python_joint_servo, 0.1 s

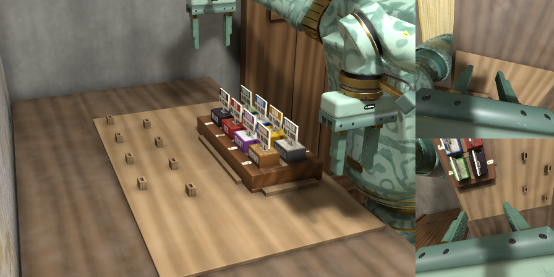R joints 137 63 -93 121 -112 132 -76, 417 -291 230, 0 0 -100, 100 -2 0, 70. L joints 122 69 -88 133 149 -122 16, 393 265 159, 0 1 -100, 100 -2 0, 45. Torso joints 209. Base. Camera 865 855 541, -32 -85 -42, -93 36 -1
right.servo_j([2.398, 1.092, -1.625, 2.105, -1.959, 2.309, -1.334])
right.gripper.move(0.070)
left.servo_j([2.137, 1.209, -1.543, 2.317, 2.606, -2.133, 0.281])
left.gripper.move(0.045)
torso.move(0.209)
base.move(0.000, 0.000, 0.000)

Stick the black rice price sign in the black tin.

right.servo_j([2.409, 1.099, -1.635, 2.102, -1.970, 2.323, -1.354])
